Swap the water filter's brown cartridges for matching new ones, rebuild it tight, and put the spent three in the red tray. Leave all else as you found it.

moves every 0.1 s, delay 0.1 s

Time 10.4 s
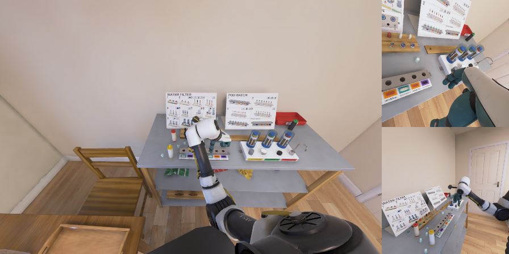C540 R537629364500600500579500561072t515503625i524591626m506591625r490540567l479539560e529629287 E478540

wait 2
B499498500
B499494500
B497488501
B496483501
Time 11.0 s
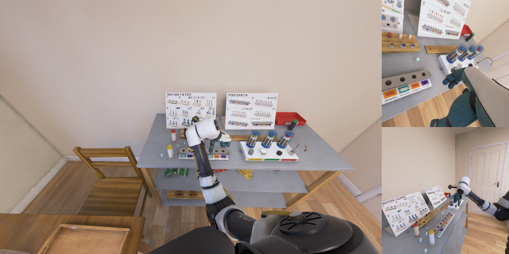C540 R537629364500600500579500561072t515503625i524591626m506591625r490540567l479539560e531629288 E478540

B495478501
B494474501
B492469501
B491465501
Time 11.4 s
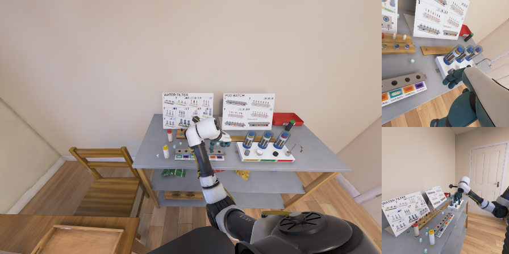C540 R537629364500600500579500561072t515503625i524591626m506591625r490540567l479539560e532629287 E478540

B491462501
B491459502
B490455502
B489453502
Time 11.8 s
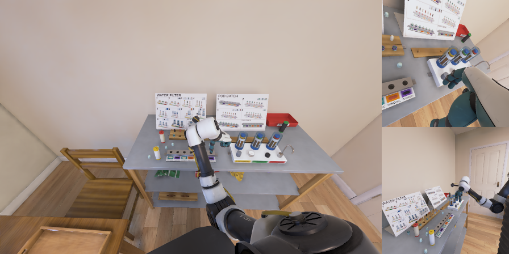C540 R537629364500600500579500561072t515503625i524591626m506591625r490540567l479539560e532629288 E478540

B488450502
B488450502
B488448502
B487448502
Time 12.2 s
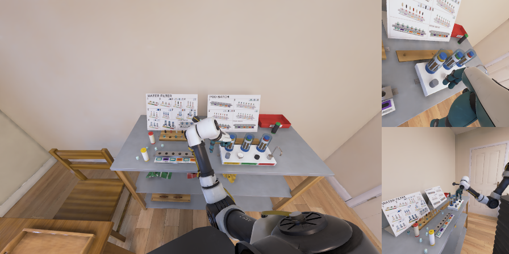C540 R537629364499600500579501561072t515503625i524591626m506591625r490540567l479539560e531629288 E478540

B487447502
B488449502
B489450502
B489452502
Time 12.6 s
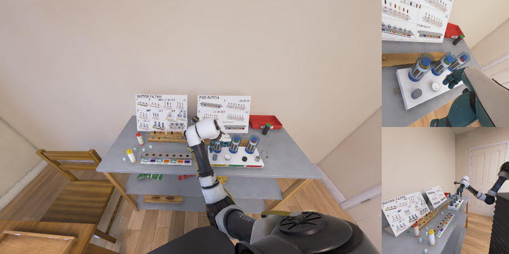C540 R537629364499600500579500561072t515503625i524591626m506591625r490540567l479539560e531629288 E478540

B489454502
B489455502
B490459502
B491463502
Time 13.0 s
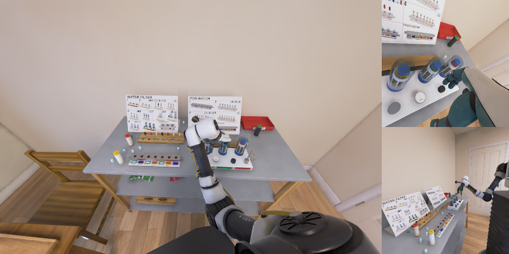C540 R536629364499600500579501561072t515503625i524591626m506591625r490540567l479539560e530629287 E478540

B492466501
B493471501
B494475501
B495480501
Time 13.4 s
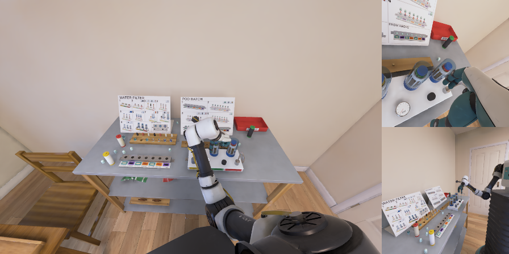C540 R536629364499600500579501561072t515503625i524591626m506591625r490540567l479539560e529629287 E478540

B496484501
B498490500
B499495500
hold
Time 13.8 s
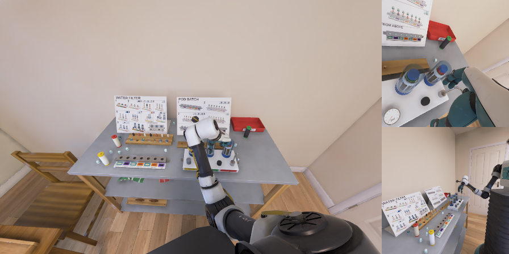C540 R536629364499600500579501561072t515503625i524591626m506591625r490540567l479539560e527629287 E478540

hold
hold
hold
hold
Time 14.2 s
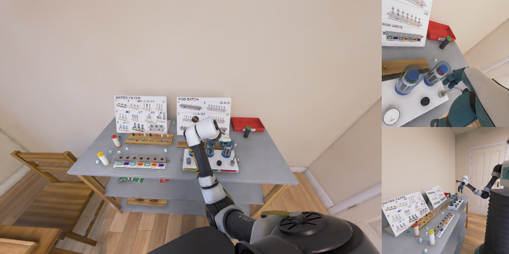C540 R537629364500600500579500561072t515503625i524591626m506591625r490540567l479539560e529629287 E478540

R487499509500494500500
R472499520500488500500
R458499529500483500500
R455499531501481500500
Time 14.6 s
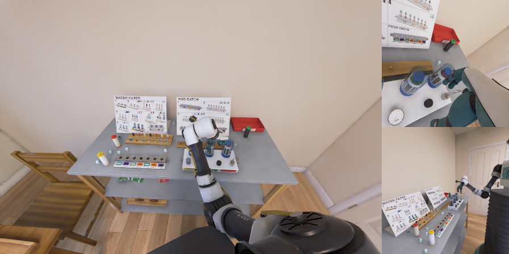C540 R530629369500600499573501569072t515503625i524591626m506591625r490540567l479539560e522627290 E478540

R454499532501480500500
R456499532501480500500
R460499530501482500500
R466499525501485500500
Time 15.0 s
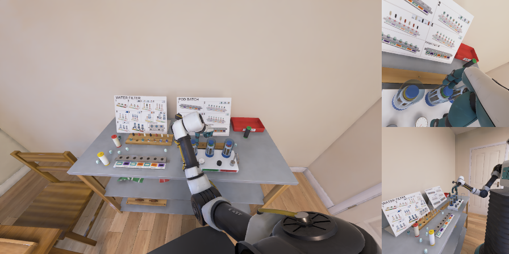C540 R513629382500600499552500585072t515503625i524591626m506591625r490540567l479539560e514621294 E478540

R478499515501491501500
hold
R499498499
hold
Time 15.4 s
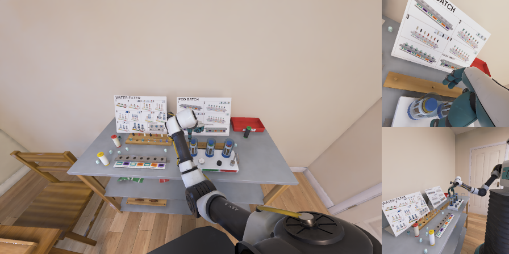C540 R505630387500600500542500591072t515503625i524591626m506591625r490540567l479539560e512618296 E478540

R500498498500500500500
R499505499t500502500i500499500m500498500r500500499l500500499
R499517499t500511500i500495500m500494499r500500497l500500498
R499526499t500504500i500498500m500497500r500500499l500500499
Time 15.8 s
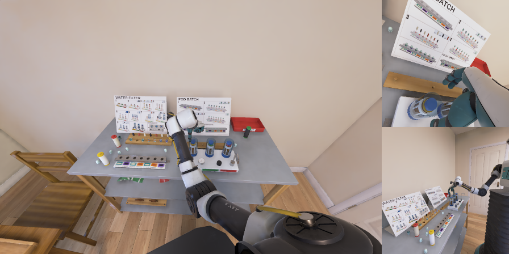C540 R505631388500600500542500591070t515505625i524590626m506589625r490540566l479539560e512619296 E478540

R500527499t500497500i500501500m500502500r500500501l500500501
R500522499l500500501
R500516499
R499510499
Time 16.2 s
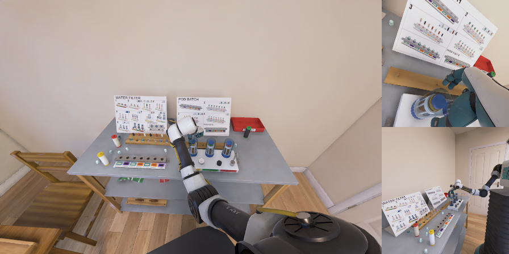C540 R505641388500600500542500591070t515505625i524590626m506590625r490540566l478539560e514622293 E478540

hold
hold
hold
hold
hold
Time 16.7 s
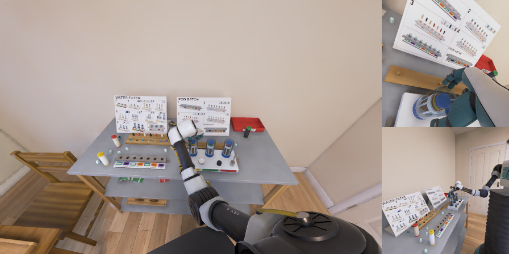C540 R506644388500600500542500591071t515504625i524590626m506590625r490540566l478539560e514622292 E478540

hold
R500498499
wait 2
Rt500503500i500496500m500495501
R500498498500499500500m500495501
Ri500496500m500495500
R499498498t500503500i500496500m500495500
Ri500496500m500495500
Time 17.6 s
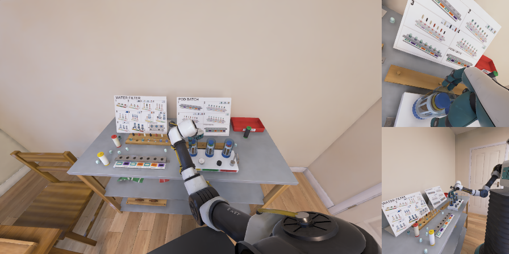C540 R506644388500600500542500591064t515506625i524586626m506585626r490540566l478539560e514622292 E478540

Rt500503500i500496500m500495500
R499498499500499499500t500503500i500495500m500494500
R500498499500496499500t500503500i500495500m500494500
R500498499500479500500t500503500i500495500m500500499
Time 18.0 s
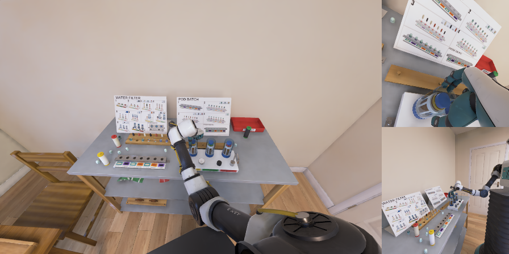C540 R506643388500600500541500591055t515510625i524580626m506579626r490540566l478539560e514622292 E478540

R500498498500461501500t500503499i500500499
R499498498501450501500t500504500
R499497498501448500500t500511499i499493499m500492499r500500499l501500499
R499497499500447500500t501524496i499485498m500484496r500500497l501500497
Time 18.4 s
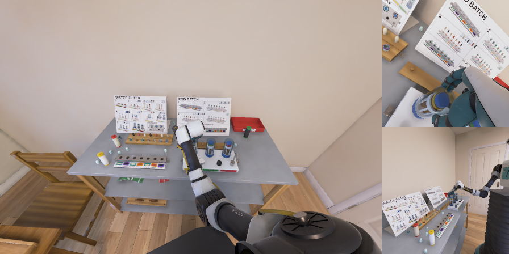C540 R505643388500600500490500600053t516513624i524581625m506580625r490540566l478539560e526626292 E478540

R499497499500448500500t501534492i498479497m500480495
R498497498500446501500t497533492r500500497l501500497
R498497497500445501500m501483495r500500497l500500498
R499497497499447501500r500500497l500500498
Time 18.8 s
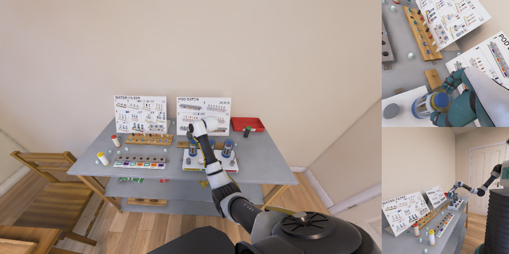C540 R505643388501600500427500569049t517514625i523578625m505577625r490540563l479539556e539622301 E478540

R500496497499448500500t500533491r500500497l500500498
R501496498500447500500
R501496498500448501500i499482496r500501497l500501498
R501496498500454501500
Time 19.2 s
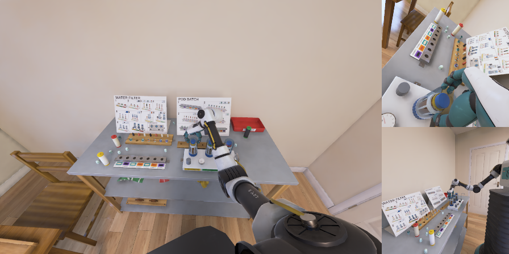C540 R505643387500600501400500503049t514514624i524578625m505577625r491540559l479539554e539609314 E478540

R501496498500461500500
R501496498500466499500t503533492r499501498l500501498
R501495498500478499500
R501495498500490499500
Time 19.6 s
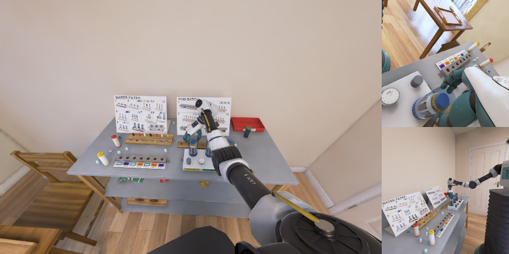C540 R505643387499600500411500453049t514514624i525578625m506577625r490541557l478541552e532594324 E478540

Rr500502499
R501496498500500500500
hold
Rt505533491i497482496l500501500
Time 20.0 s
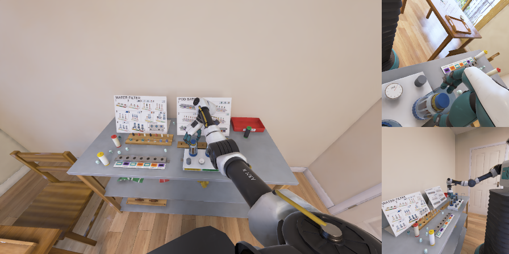C540 R505643387499600500414499449049t514514624i525578625m506577625r490543556l478541551e531593324 E478540

hold
Rt502519497i498490498m500490497
R501497498t500502500i500499500m500499500l500499500
Rt500498500i501502500m500502500
R500498498500502499500t500496500i501503500m500503500
R500499499500508499500t501493500i500506500m500506500r500499502l501500501
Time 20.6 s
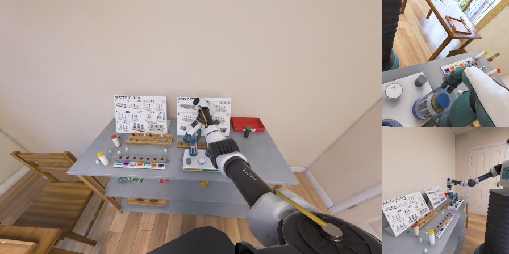C540 R505643387499600500414499449053t513512624i525580625m505580626r490543556l478541551e531593324 E478540

R500500499500520499500t501495500i499506500m501506500r500498504l501499504
R500499498500530500500t501499500i499502500m501503500r500499503l501499503
R500499497500535500500r500499506l501498505
R499498498501544500500m500499500l500500503
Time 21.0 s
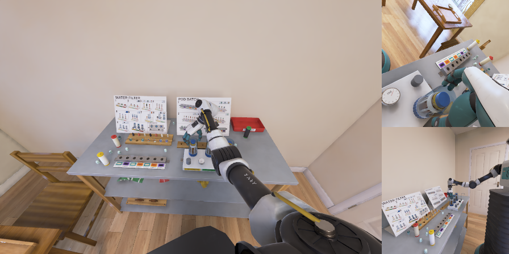C540 R505643388500600500403500476063t514508624i524585625m506586626r490541559l478540554e537605317 E478540

R498499498500552500500l500500503
R499499498500558500500t500501500r500500502l500500502
R499498498500558500500r500500502
R498498499501559500500r500500502l500500502
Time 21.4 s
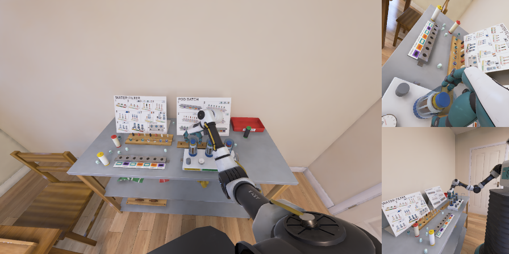C540 R505643388500600500411501545061t515509624i524585625m506585626r490541564l478539558e540620303 E478540

R498498499501559500500
R499498499500560500500r500499501l501500501
R499498499500558499500
R499499499500559499500
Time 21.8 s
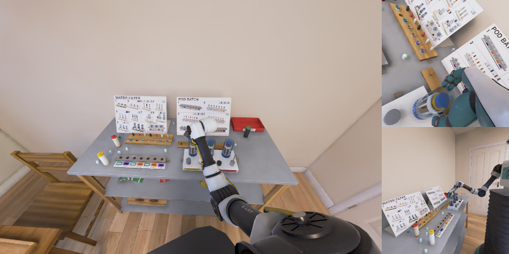C540 R505643388499600500470500596061t515509624i524584625m506585626r490540566l479539560e526626293 E478540

R498499499500559499500
R499499499499559499500
R499498499499559499500
R499498499499559498500
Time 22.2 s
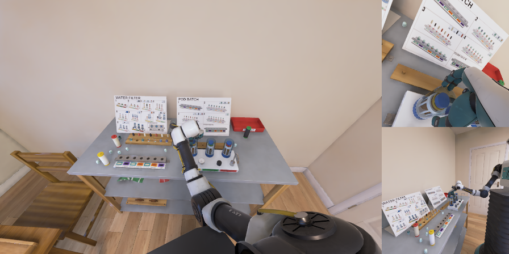C540 R506643388499600500548501588061t515509624i524584625m506585626r490540566l479539560e512621294 E478540

R498498499499559498500
R499498499500556499500
R499497499500552499500
R500497498500539500500
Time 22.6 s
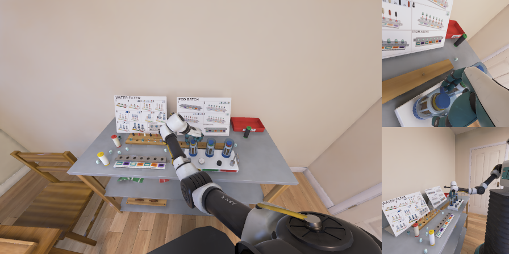C540 R506644388500600500596500529061t515509624i524584625m506585626r490540566l479539560e506606306 E478540

R500497498500519500500
R500498497500505500500
R500498498
hold
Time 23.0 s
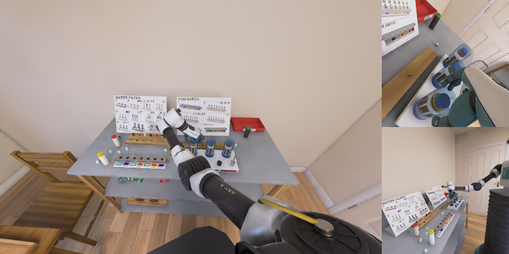C540 R506643387500600500600500504061t515509624i524584625m506585626r490540566l479539560e505601310 E478540

Rt500505500i499495500m500495499
hold
R499498499t500505500i500495500m500495500
R499498498500499500500t500499500i500495500m500495500
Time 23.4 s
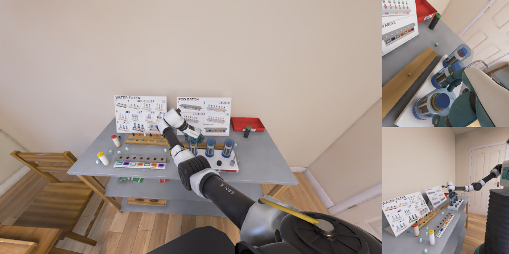C540 R506643388500600500600500504054t515512624i523580625m506580625r490540566l479539560e505601310 E478540

R499498498500494500500i501500500m500499500
R499498499500478500500t501514499i499494500m500495499r500500499l500500499
R498498499500461500500t502528495i499487498m500488497r500500497l500500497
R499498498500448500500t503537491i498482497m500483495
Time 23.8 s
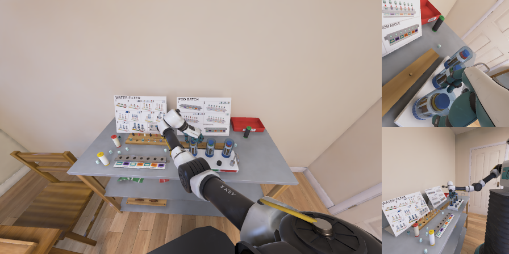C540 R505643388500600499598500522051t515513624i524579626m506579625r490540565l479539559e506608305 E478540

R499498498501443500500t503534491r500500497l501500497
R500497498500442500500t503536490i498480496m500480494r500500497
R500497499500441500500r500500497l501500498
R500497499500440500500r500500497l500500498
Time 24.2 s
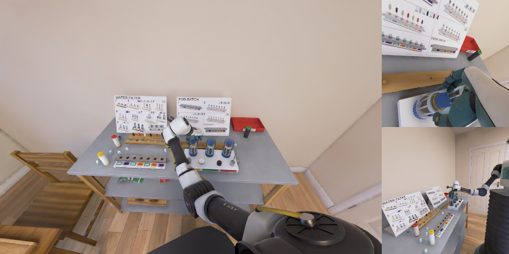C540 R505643388500600499556500583049t516515624i524579626m505578625r490540561l479539556e513621293 E478540

R500497499501440500500
R499497499500440500500t502536490m500481495r500501497l500500498
R499497499500441500500
R499497499500440501500
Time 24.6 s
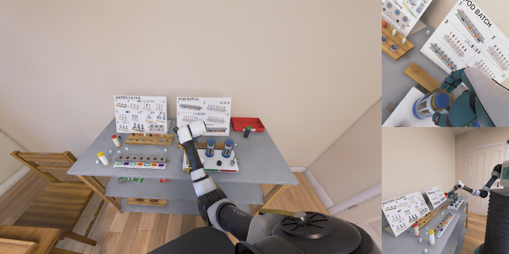C540 R505643388501600500478500598049t516515625i524578625m505578625r491540558l479540553e528626294 E478540

R500496498500441501500t501536490r499501499l500501499
R500496498499441501500
R500496499499441500500
R500496499499441501500r500501499l500501499
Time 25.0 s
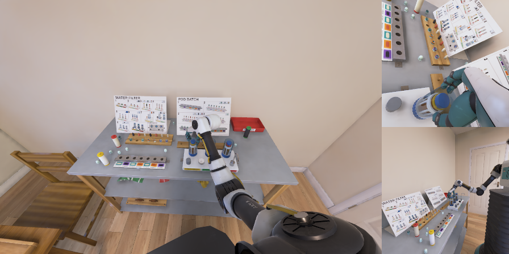C540 R505643387501600500415500552049t515515625i524578625m505578625r490541557l479541552e540619305 E478540

R500496499499441501500
R500496499499448501500
R500496499500457500500r500502499
R500496499500463500500
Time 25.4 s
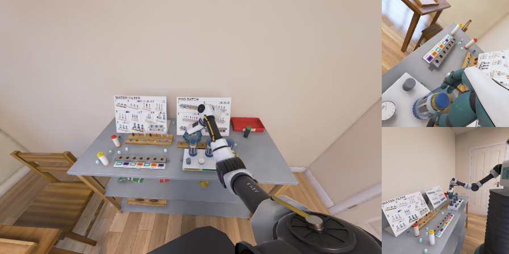C540 R505643388500600500402500481049t516515625i524578625m505578625r490542556l478541551e536603319 E478540

R500495498500470500500
R500495498499483500500
hold
hold
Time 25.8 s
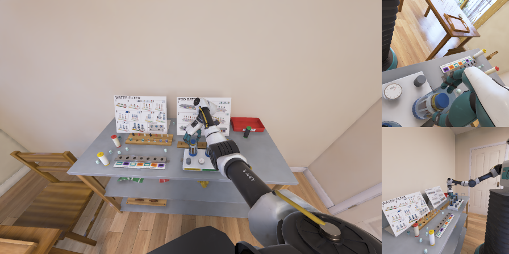C540 R505643387499600500414500450049t516515625i525578625m505578625r490543556l478541551e531593324 E478540

hold
R500496498t499521496i499489498m501489497
R500497498t500502500i500499500m500499500
R500498498500501500500t500498500i500502500m500502500
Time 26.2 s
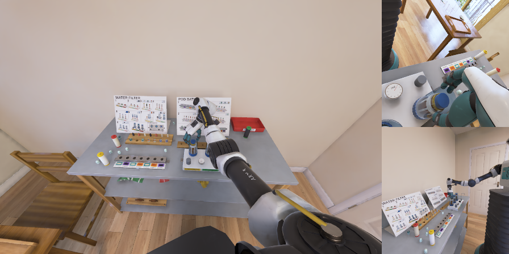C540 R505643387500600500414500450050t516514625i525579625m506579626r490543556l478541551e531593324 E478540

R500499498500504500500t500496500i500504500m499504500
R500499498500514500500t500492500i499507500m500507500r500499502l500499501
R500499498500526500500t500495500i499507500r500498504l500499503
R500499497500533500500t499498500i499502500m501502500r500496505
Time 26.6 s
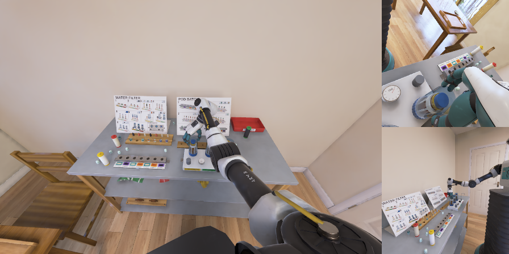C540 R505643388500600500406500466064t516507625i524586626m505585626r490542558l478541552e535600321 E478540

R500499498500540500500t499502500i500498500r500499506l501499505
R499499498499548500500m501498500r500500504
R499499498499556500500r500501503l500500503
R499498498500559500500r500500502l500500502
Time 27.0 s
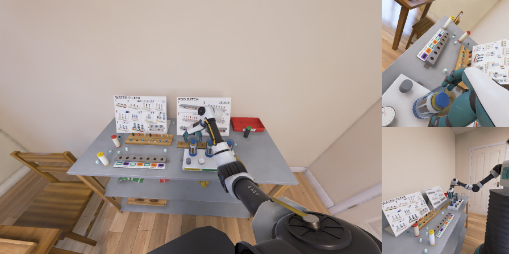C540 R505643388500600500404500528061t515509625i524584626m506584626r490541563l479540557e541616308 E478540

R498498498501559500500r500500502l500500502
R498498499500559500500
R498499499500559500500
R499499499500560499500
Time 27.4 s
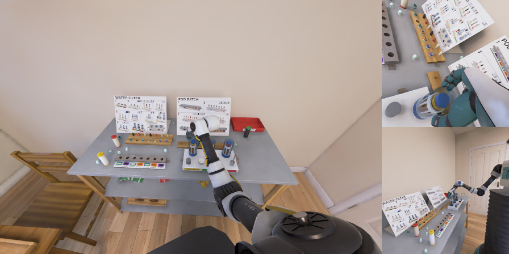C540 R505643388499600500453500588061t515509625i524584626m507584626r490541565l478540559e532625296 E478540

R499499498500559499500r500499501
R499498499500559499500
R499498499499559499500
R499499499499559498500
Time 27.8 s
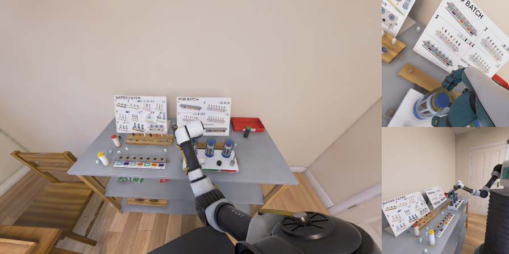C540 R506643388499600500531500595061t515509625i524584626m507584626r490540566l478540559e516623292 E478540

R498499499499559498500
R498498499499560499500
R499497499500558499500
R499497499500553499500
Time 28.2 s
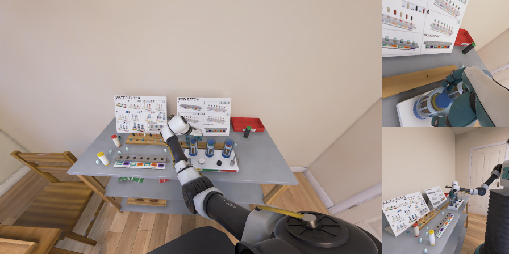C540 R505643388499600500590501544061t515509625i524584626m507584626r490540566l478540559e507612302 E478540

R500497498500545499500
R500497498500527500500
hold
hold
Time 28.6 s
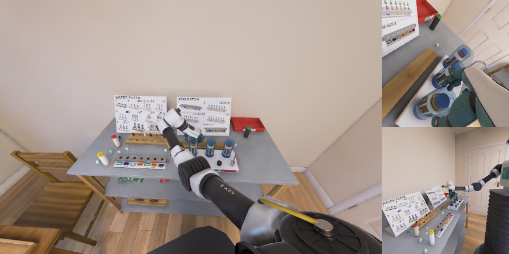C540 R505643387500600500600500503061t515509625i524584626m507584626r490540566l478540559e505601310 E478540

hold
Rt500501500i499498500m500497500
Rt500504500i499496500m500494500
R500498499500499500500i500496500
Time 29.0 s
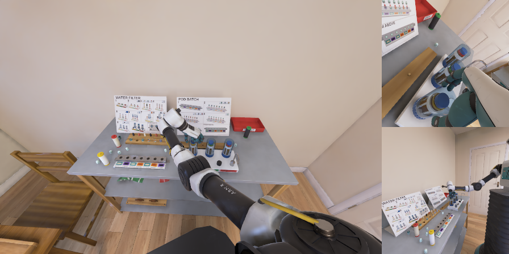C540 R505643388500600500600500504057t515510625i523582626m507581626r490540566l478540559e505601310 E478540

R500498499500495500500t500504500i500495500m500494500
R499498499500479500500t500504500i500495500m500500499
R498498498500462500500t500501500i500499500m500498499
R498498498500450500500t501515498i500493499m500491498r500501498l501500499
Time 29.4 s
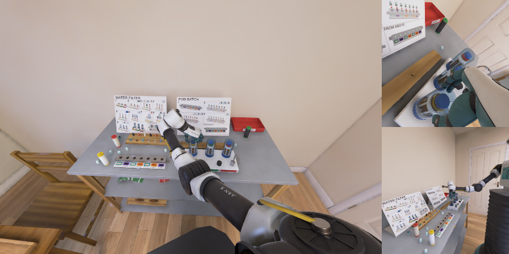C540 R505643388499600500596501529053t515512625i524580626m506580625r490540566l478540559e506608305 E478540

R499498498500444500500t502528495i499486498m499484496r500500497l500500497
R499497499501441500500t502535491i498481496m499481494r500500497l501500497
R499497499501440500500m500481494r500500497
R499497499501441500500t502535490i498480496m500479494r500500497l501501498
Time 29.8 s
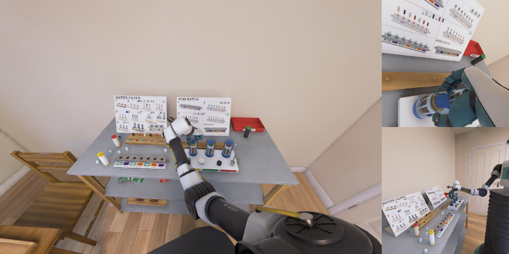C540 R505643388500600499548501588049t516515624i524579625m505578625r490540563l479540556e513621293 E478540

R500497498500441500500r500500497l500500498
R500497498500441500500r500500497l500500498
R499496499501440500500r500500497l500500498
R499496498501440500500
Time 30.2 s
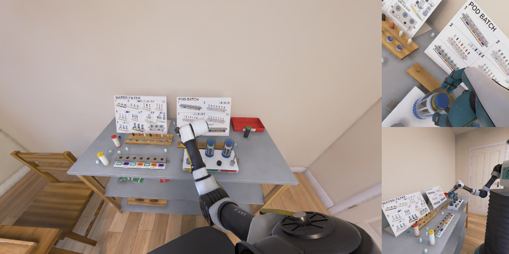C540 R505643388500600500470500595049t516514624i524578625m505577625r491540559l479540554e528625294 E478540

R500496498500441500500t501536490m501480494r500501498l500501498
R500496498499441500500
R500496498499441501500
R500496498499442501500r499501499l500501499
